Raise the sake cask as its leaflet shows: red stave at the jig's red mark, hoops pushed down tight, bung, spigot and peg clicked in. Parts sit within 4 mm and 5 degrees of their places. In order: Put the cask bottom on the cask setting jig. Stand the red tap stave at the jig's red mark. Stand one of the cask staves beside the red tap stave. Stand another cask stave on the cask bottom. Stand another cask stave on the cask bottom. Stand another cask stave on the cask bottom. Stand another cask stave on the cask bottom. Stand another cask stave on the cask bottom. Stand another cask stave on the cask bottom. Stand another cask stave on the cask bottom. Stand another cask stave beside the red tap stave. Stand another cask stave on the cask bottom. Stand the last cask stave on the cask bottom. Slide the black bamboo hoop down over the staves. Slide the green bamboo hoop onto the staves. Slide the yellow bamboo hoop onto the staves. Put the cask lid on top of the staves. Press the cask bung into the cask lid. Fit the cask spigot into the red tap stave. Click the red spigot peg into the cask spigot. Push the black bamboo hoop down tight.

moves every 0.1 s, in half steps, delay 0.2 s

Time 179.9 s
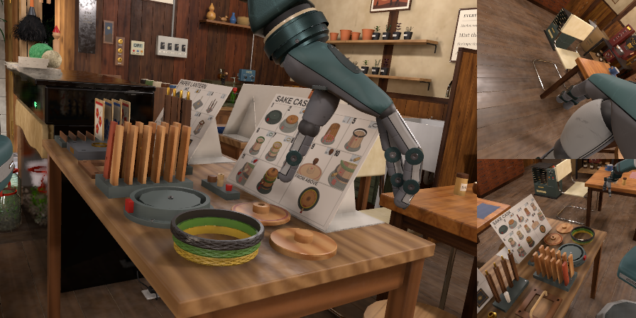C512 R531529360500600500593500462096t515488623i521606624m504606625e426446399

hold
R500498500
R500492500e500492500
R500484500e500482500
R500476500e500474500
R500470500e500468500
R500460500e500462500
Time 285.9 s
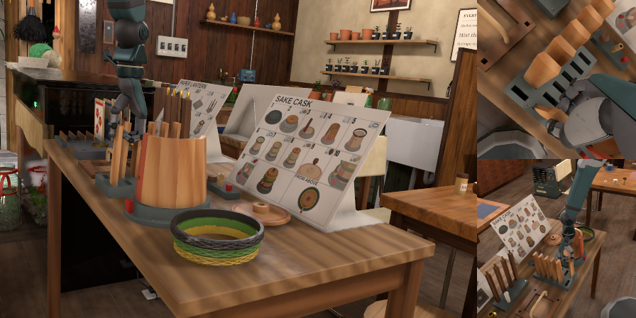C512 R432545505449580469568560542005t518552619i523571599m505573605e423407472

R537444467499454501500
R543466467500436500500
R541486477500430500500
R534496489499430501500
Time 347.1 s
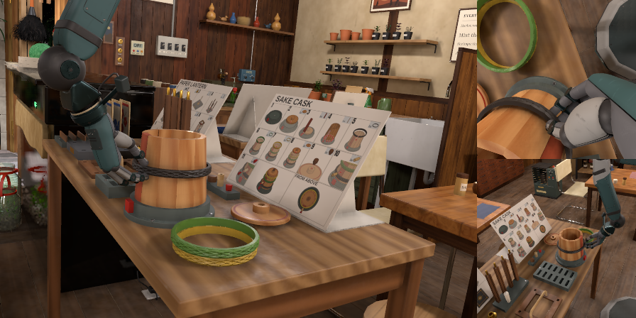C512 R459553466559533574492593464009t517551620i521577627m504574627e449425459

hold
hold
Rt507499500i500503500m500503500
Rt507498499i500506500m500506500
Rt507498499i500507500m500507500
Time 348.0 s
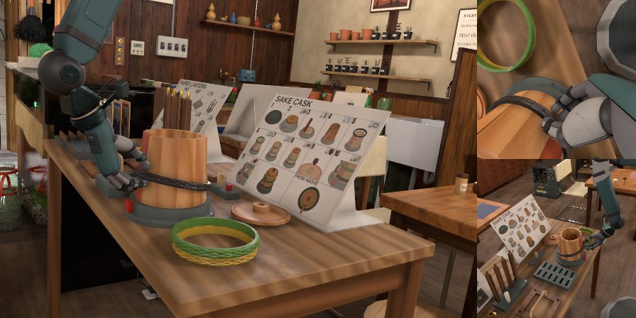C512 R459554466559533574492593464018t525549619i521584627m504581627e449427459

Rt505500500i500497500m500497500
Rt504500500i500496500
Rt504500500i500498500m500498500
Rt503500500
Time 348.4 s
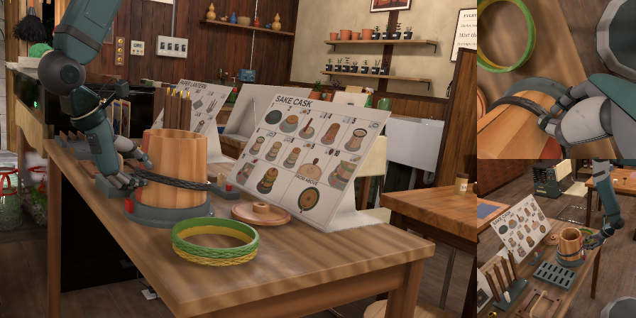C512 R459554466559533574492593464015t531549620i521581627m504578627e449427459

Rt503500500m500500499
R500502500t503500499
R501514501t503500499i500500499
R503526503t503500499m500501500
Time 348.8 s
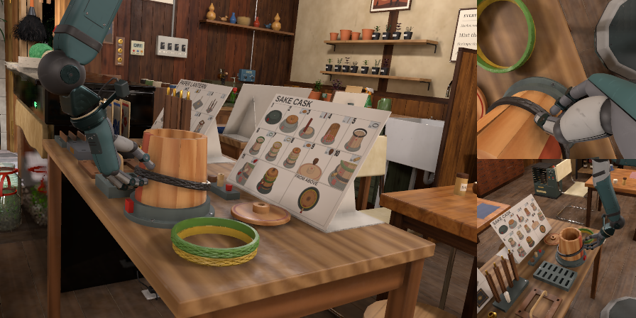C512 R459555466559533574492593464014t536549620i521579627m504577627e449427459

R500532500i500501500m500500501
R499530499t503500500m500500501
R497524494
R496516493t503500499
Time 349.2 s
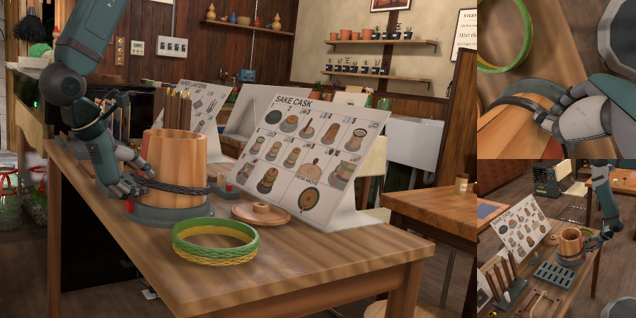C512 R459560466559533574492593464015t539549619i521580626m504577627e450432460

R490508487m500501500
R485500479499502501500t503500499m500501499
R481492474i500501499
R481486474500502500500t503500499m500501498
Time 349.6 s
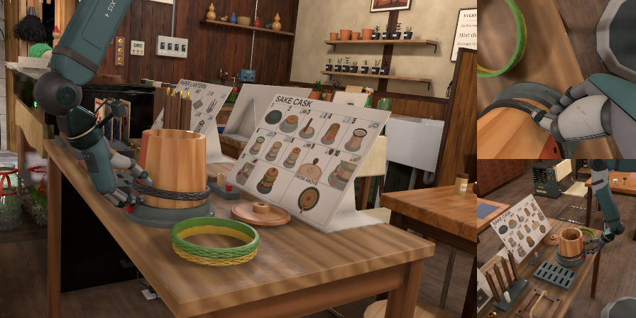C512 R458563464559533574492593464015t542549618i521580626m504577627e450436460

R488490484
Rt503500499
R499500499i500501500
Rt503500500
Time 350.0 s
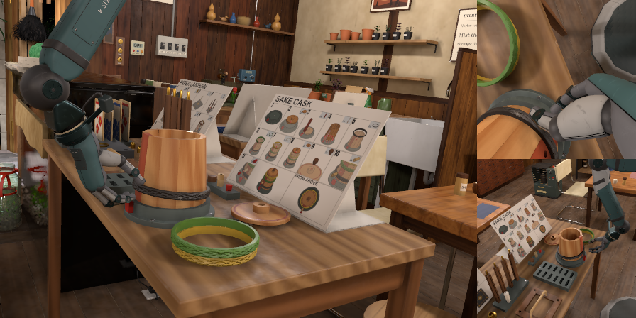C512 R454561460560534573491593464016t547549617i521581625m504578625e451437459

hold
Rt502500499
Rt486500503i500511500m500512501
Rt486500503
Rt487500503i500509500m500512500
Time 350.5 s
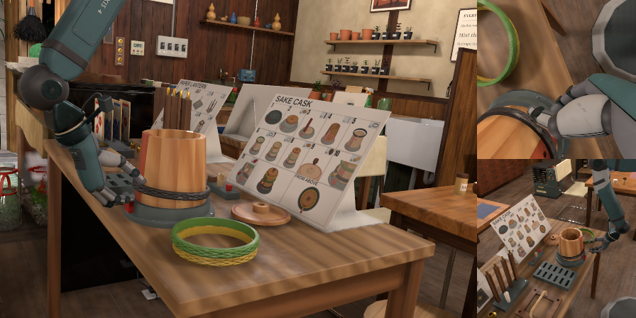C512 R454561460560534573491593464016t549549617i521582626m504579625e451437459

Rt489501501i500506500m500507499
Rt488501500
Rt488502500
Rt489501500
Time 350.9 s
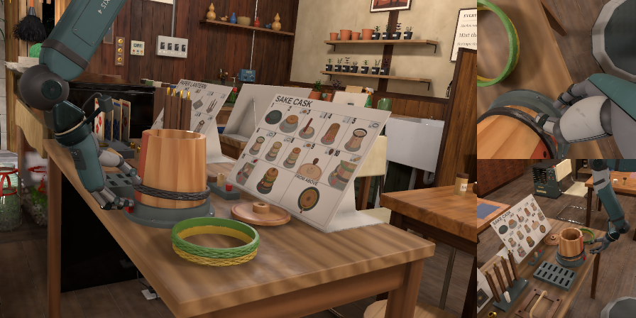C512 R454561460560534573491593464030t531549620i521594626m504593626e451437459

Rt493501500
hold
hold
R503498506494502508500
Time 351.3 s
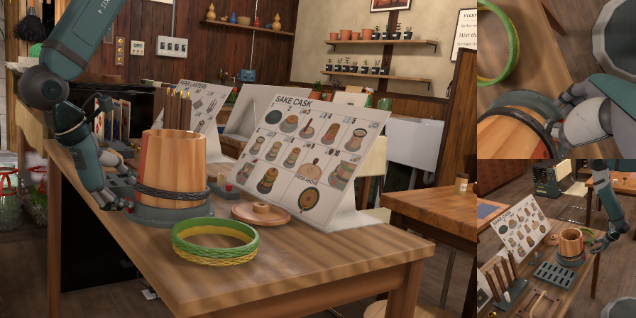C512 R454561460560534573491593464030t519550620i521596626m504594625e451437459

R505496514490504518500
R508494523483506528500
R511492528477508534500
R512498530481506527500
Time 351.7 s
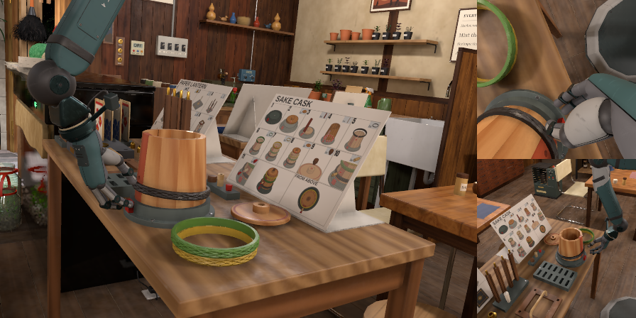C512 R455561462557543570482590460029t518551620i521596626m504594625e449427459

R515506527488504517500
R511512517494502508500
R503514506
R500514500
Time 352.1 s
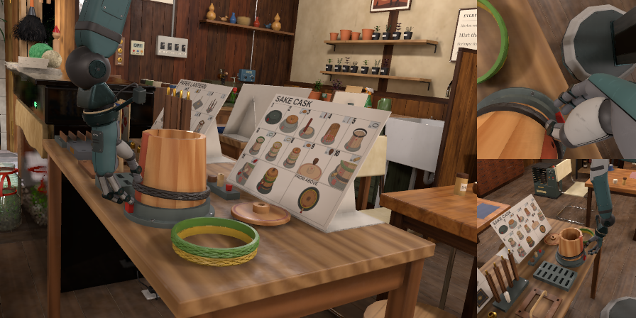C512 R457562467552559562467581451029t518551620i521596626m504594625e447420460

R500510500
R500506500t500501499
R499502499t499500499
R493492493t499498500
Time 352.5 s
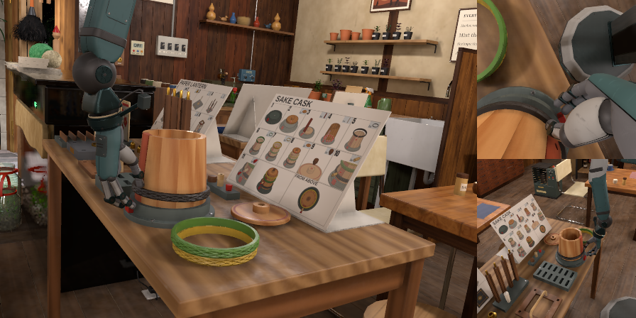C512 R458564467551560561465580450029t518551620i521596626m504594625e447422461

R488482484t499498500
R483482480t500499500
R483486480t500501500
R489492489
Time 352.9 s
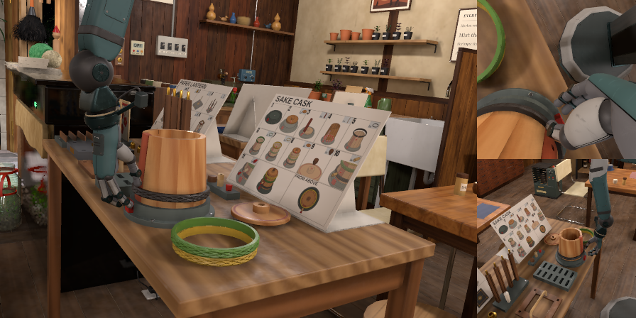C512 R456563466551560561466580450030t517550620i521596626m504594625e447421460

R496498496
hold
hold
R500484494499502501500t498476505i500489500m501488500
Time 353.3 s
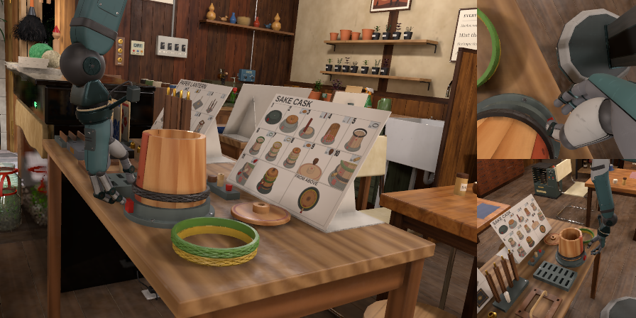C512 R454561463551560561466580450029t517551620i521596626m504594625e447420460

R502470487499504501500
R508474459494510506500i500490500m500488500
R517492428489518511500i500490500m500488500
R541512416487526515500i500489500m500488500
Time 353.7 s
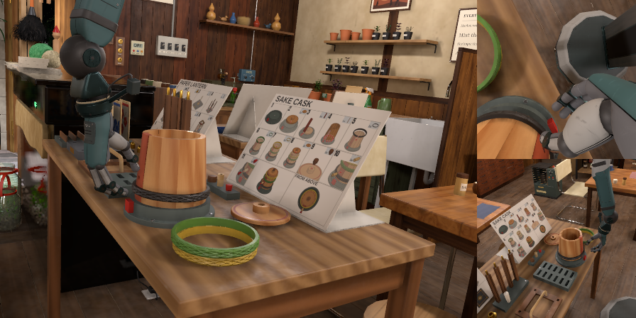C512 R454557461552562559463579450038t515532624i521586626m504584625e447416458

R564526416486532520500i500489500m500488500
R585522426486534522500i500488500m500495500
R596516438488534522500i500493500m500495500
R589520445490532521500t500502499i500498499m500499499
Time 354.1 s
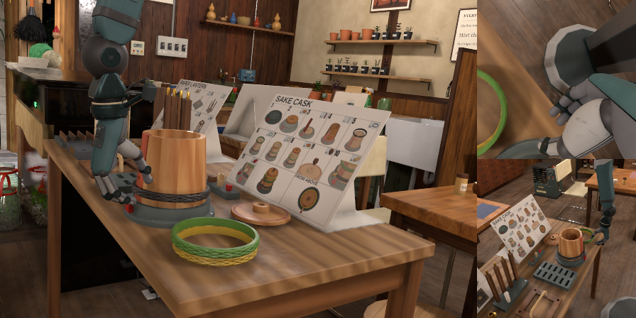C512 R464560443553573542444568453030t515527625i521574626m504570625e456415444

R570532452493528518500t500500499i500498500m500498500
R542536468497518511500t500499500
R516534488499508504500i500498500
R504520499
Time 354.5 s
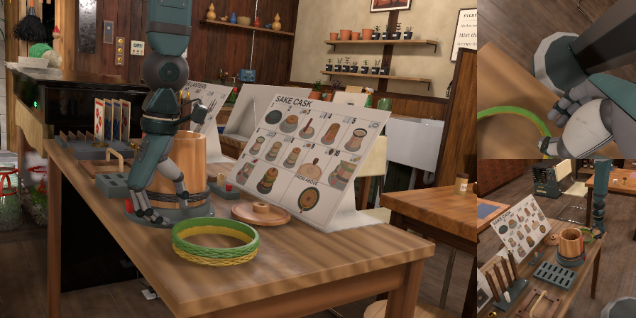C512 R481566431549583526426556463025t515528624i521568626m504568625e464418429

R500506503500500500500
R499500501
hold
R500502500
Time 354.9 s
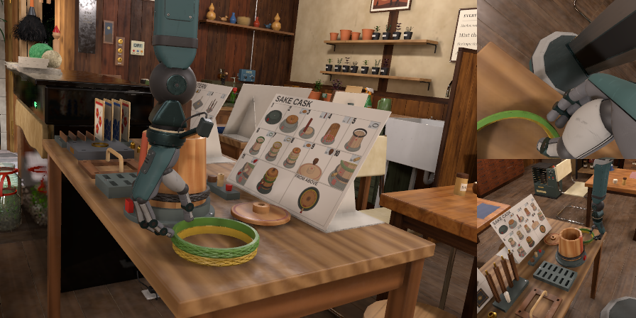C512 R482570430549584524424555464025t515526624i521566625m504567625e466423428

R496518499
R494534497
R492536494
R486532494
R480520491
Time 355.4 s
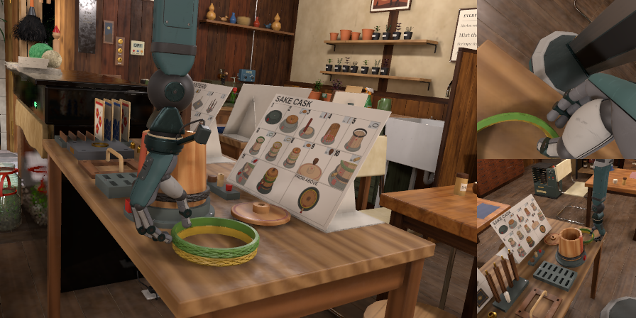C512 R481574430549584525424555464025t515526624i521567625m504567625e467426428

R480506491500502500500
R487500493
R496500499
R507500504501500496500
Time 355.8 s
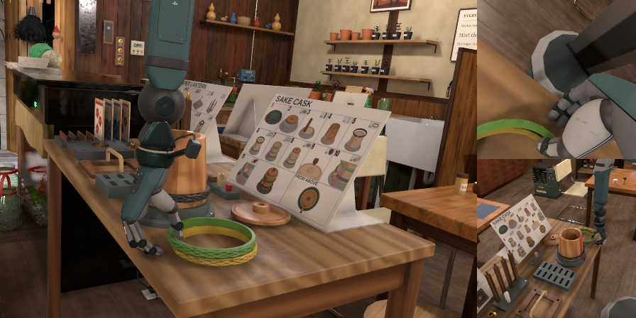C512 R477578428549584524424554465025t515526624i521567625m504567625e468430427

R515500507503498492500
R518500507503498492500
R518502507503500492500
R511502506
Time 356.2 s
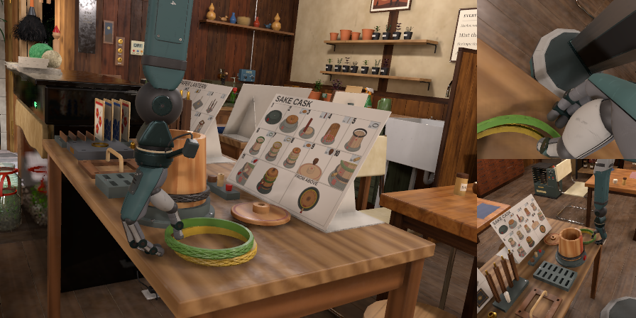C512 R479578429551582525426557465025t515526624i521567625m504567625e467430428

hold
R500500500503500492500
R496496499505500482500
R494496497509500475500
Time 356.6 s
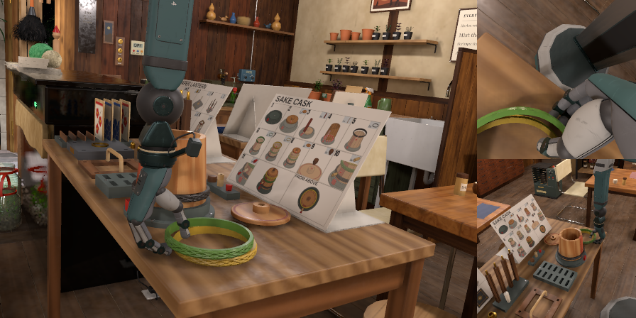C512 R481578430554580526428560465025t515526624i521567625m504566625e467431428

R492494497510500470500m500502500
R492492497510500468500
R493492498510500468500
R490494498512498463500m500500501
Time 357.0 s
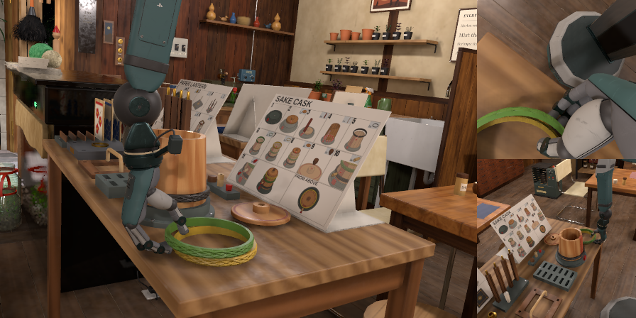C512 R480577429567568530439573469025t515526624i521567625m504566625e468432428

R487494498513498459500m500499500
R487494498513500456500
R489494497513500459500
R490496498510500468500
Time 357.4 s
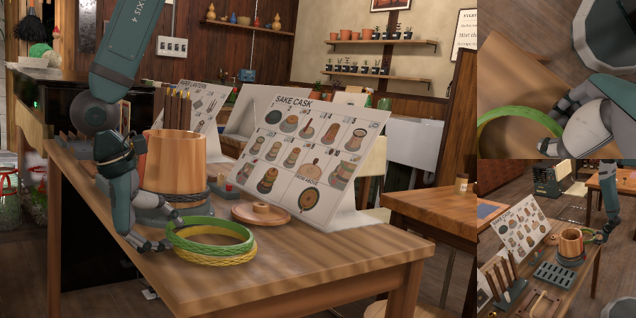C512 R479574429582545535462589475026t515526624i521567625m504568626e468440428

R493498498506500477500
R497498500504500487500
R500500500
hold
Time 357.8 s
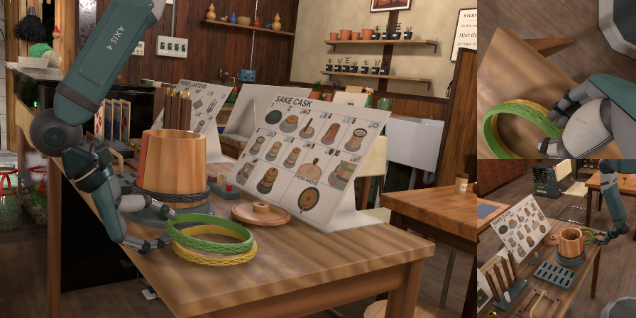C512 R478572429590522538484597482025t515526624i521567625m504566625e467452428

hold
Rt501512500
Rt502516498
Rt502517497
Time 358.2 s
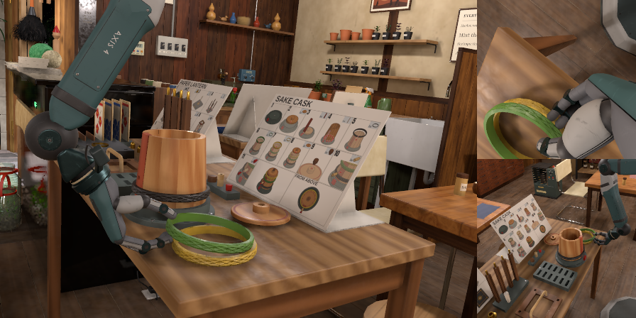C512 R478572429590520538486598483023t515528625i521567625m504566625e467453428

Rt502516496
Rt503519493
Rt503521491i500497499
Rt502521490i500495499
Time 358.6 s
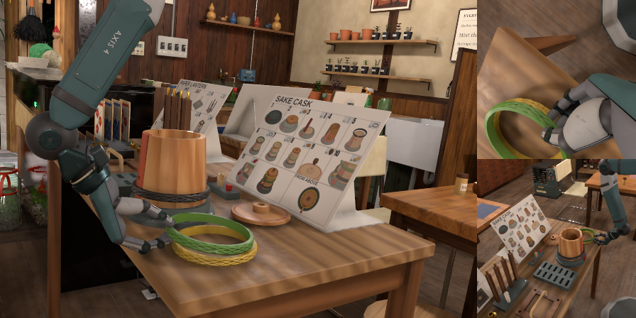C512 R478572429590520538486598483012t517542623i521569626m504567625e467453428

Rt501521490i500492499m500497499
Rt500521489
Rt499521489i499489498
hold
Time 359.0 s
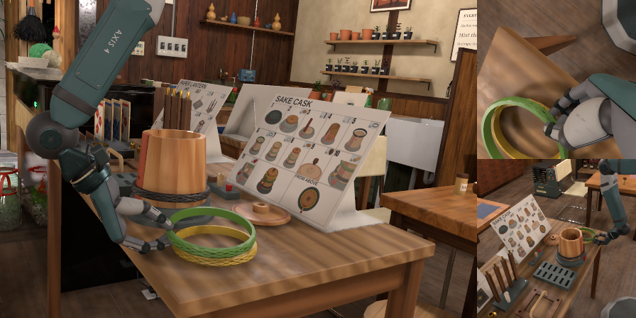C512 R478572429590520538486598483009t519548621i521574627m504570626e467452429

hold
R499486499
R499466499
R500440500t497503498
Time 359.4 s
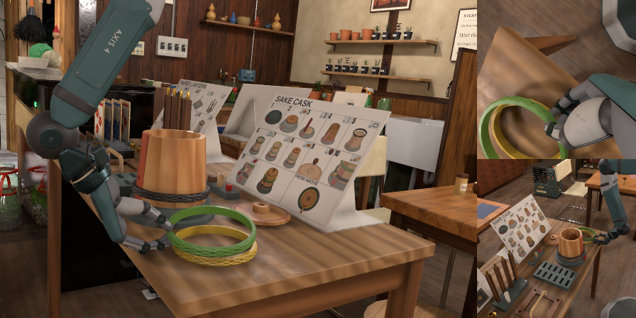C512 R478571429590520538486597483009t518549621i521575627m504572627e467452429

R500418503499498499500t498504498m500494499
R498400507497494500500t498506497m500495499
R496388513496492501500t501513494m500496499
R494386523494488503500t502517492
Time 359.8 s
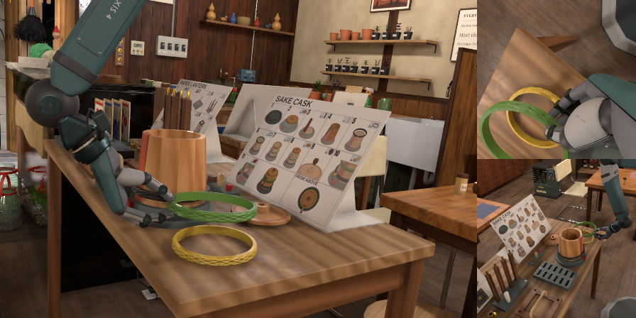C512 R477557430590520539486597482011t514545622i521571626m504571627e468440429

R491392537494484503500t503519491
R486414563496478504500
R479438587497472506500
R467462601499470504500
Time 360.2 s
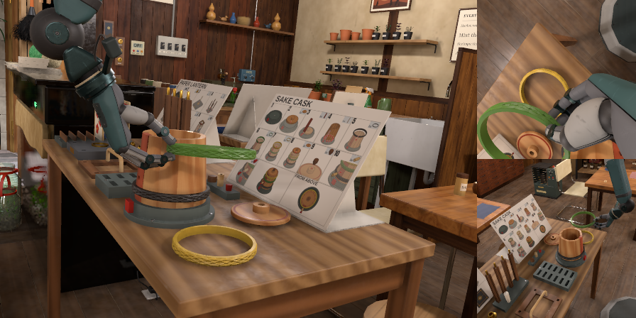C512 R476533436585525547485596477010t514547622i521572626m504572627e462412431

R456480601500468503500
R451490590499468501500
R451492576496470501500
R462502553497478500500
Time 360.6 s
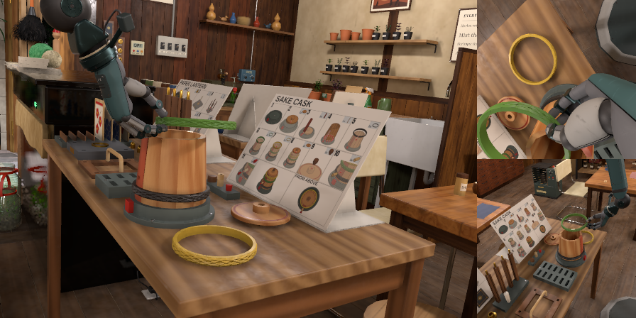C512 R468526457571528564488595472010t514548621i521573626m504573627e448398443

R475512532500486500500
R487510515500494500500
R496504504
hold
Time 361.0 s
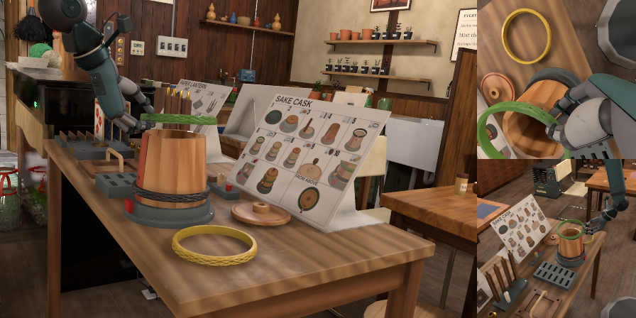C512 R461527467562529573492595469010t514548621i521573626m504573627e441398452

hold
hold
hold
R494516500504502501500
R490530501507506502500
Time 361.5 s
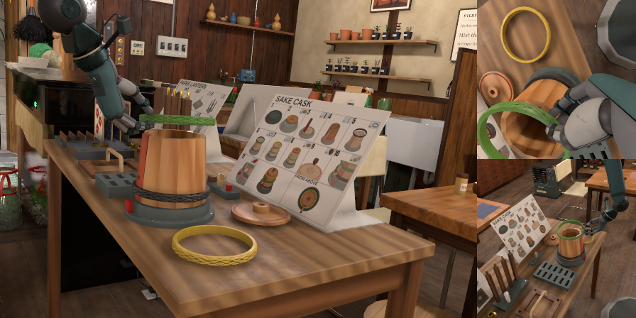C512 R460527467561529573492595469010t514548621i521573626m504573627e441398453

R493538501508506500500
R494540500
R494538497503502500500
R496530496501500499500
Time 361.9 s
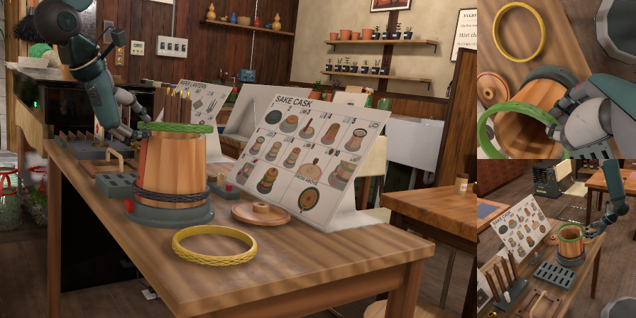C512 R459533468563527572490596473010t514548621i521573626m504573627e443406456

R497516497501500499500
hold
hold
Rt510504498i500505500m500503500
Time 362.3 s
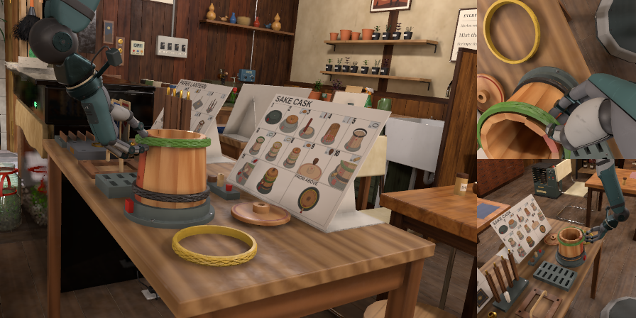C512 R458539467564525573491596475010t514548621i521573626m504573627e446414459

Rt510507497i500509500m500506500
Rt510510495i500510500m500507500
Rt507509495
Rt505500499i500499500m500499500
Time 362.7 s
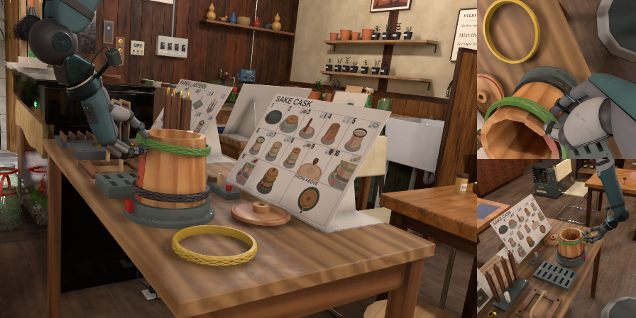C512 R458539467564525572491596475012t523552620i521580626m504577627e446414459

Rt504495502i500495500m500496500
Rt504493503i500494500
Rt504495503i500496500m500494500
Rt504497501m500493500
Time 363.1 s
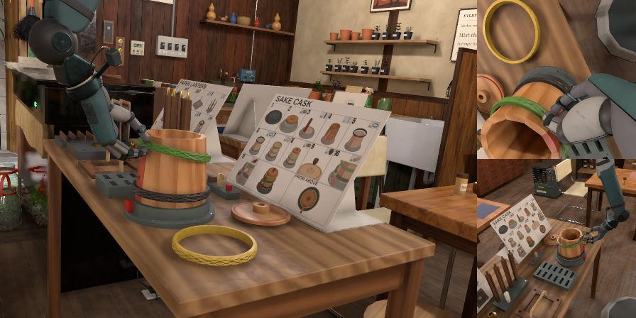C512 R458539467564525572491596475010t529555617i521581626m504579627e446414459

Rt504498500i500497500m500493499
R500500500t503499500i500499500m500496499
Rt503499500m500500499
Rt503500500m500504500
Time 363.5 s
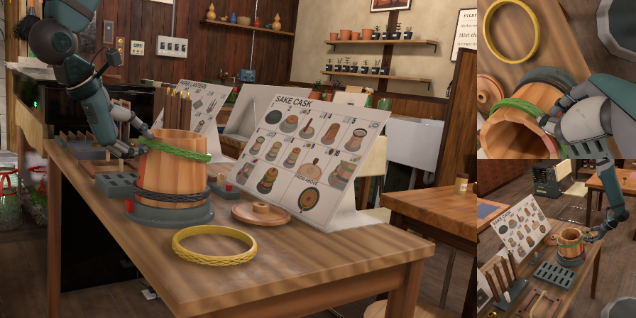C512 R458539467564525572491596475010t534550620i521577626m504573627e446414458

R500502500m500508500
R501514501t503500499m500506500
R503526503t503500499m500502500
R501532501m500498500
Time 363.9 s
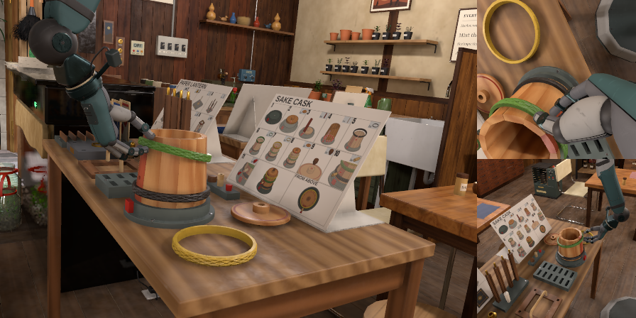C512 R458539467564525573491596475013t537549620i521577626m503577627e446415459

R499534499t502500500
R497532497t503500500
R499530496
R499522496t503500499
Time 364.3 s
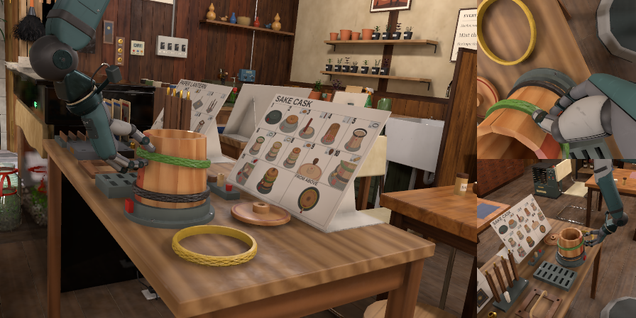C512 R458546467564525573491596475013t541549619i521577626m504576627e447422460

R493514493
R487504487t503500499i500501499m500501499
R482498481
R479492476t503500499
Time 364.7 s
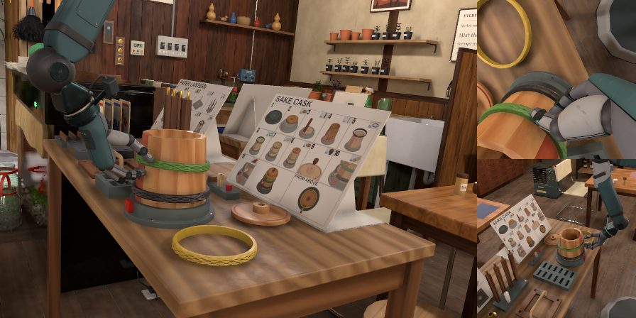C512 R457551466564525572491596475012t544549618i521577626m504576627e448428461

R479488476m501501500
R488492484t503500500
R496498496t503500500
R500500500500500500500t503500499
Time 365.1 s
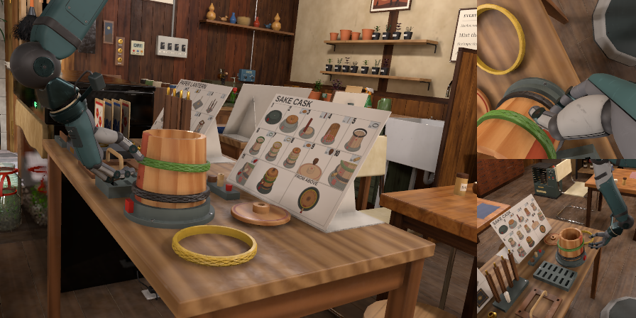C512 R453549461564525572491596475013t547549617i521577625m504577626e448429460

Rt502500499
Rt490500502i500508500m500508500
Rt486500503i500513500m500510500
Rt487500503m500510500
Rt489500502
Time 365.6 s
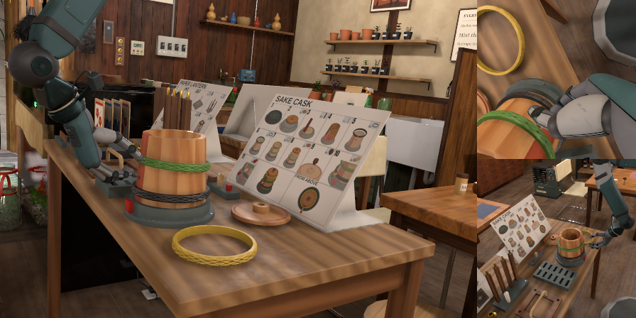C512 R453549461564525572491596475018t545549618i521582626m504581626e449429460

Rt488501501
Rt488501500
Rt488502500
Rt491501500
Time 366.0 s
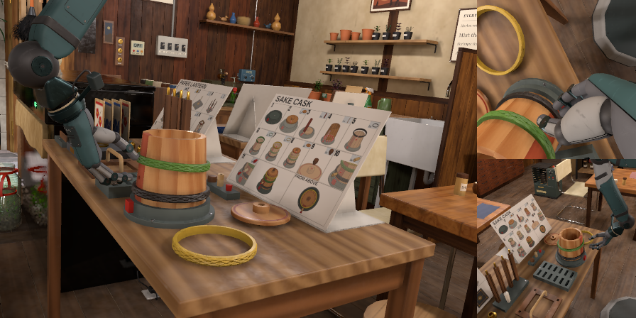C512 R453549461564525572491596475025t529549621i521590625m504589626e449429460

hold
hold
R500494500494500506500
R500486500487500515500
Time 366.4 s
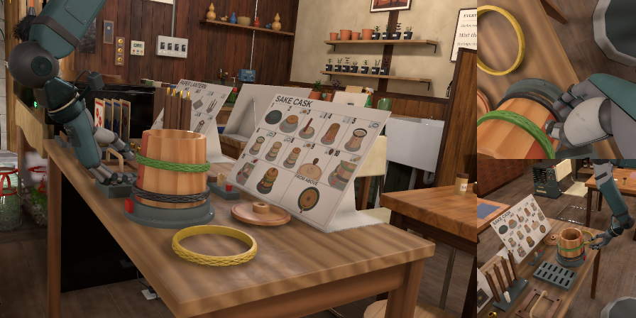C512 R453549461564525572491596475024t518551620i521590625m504589626e449429460

R501480504478500524500
R505478511473498529500
R508482526470496532500
R512490538470494532500
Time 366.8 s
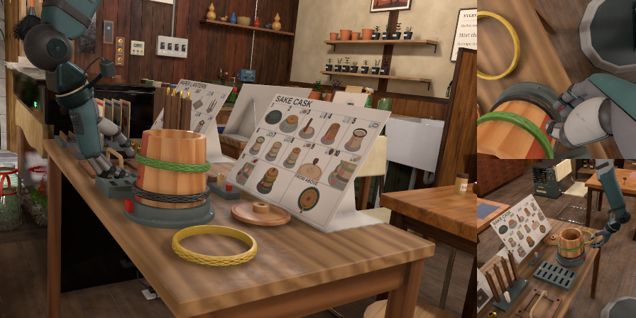C512 R453546462560541568479591464024t518551620i521590625m504589626e447418459

R516500540477494522500
R518508533486496514500
R512512519
R506514506
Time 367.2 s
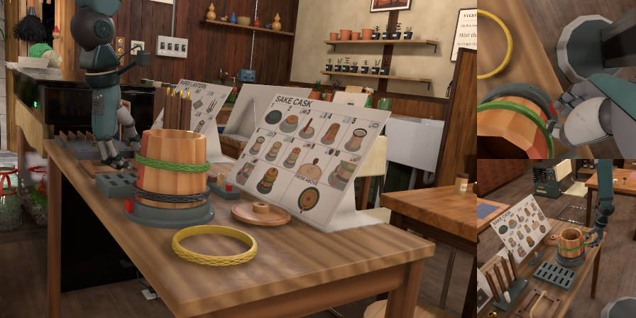C512 R455546469548564561464577447024t518551620i521590625m504589626e440402457

R499514499
R499510499
R500506500
R499500499t499500499
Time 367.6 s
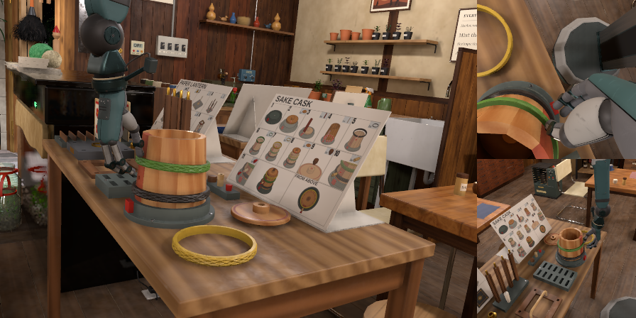C512 R456549470546566560463575446024t518551620i521590625m504589626e441404458

R493490493t499501499
R487482487
R480482483
R480488483
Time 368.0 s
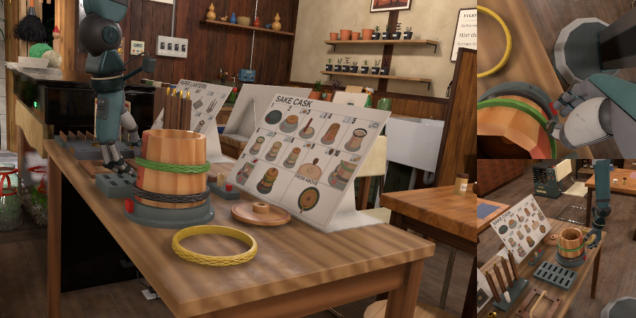C512 R455547468546566560463575446023t517551620i521590625m504589626e440403457

R486494488
Rt500500501
hold
hold
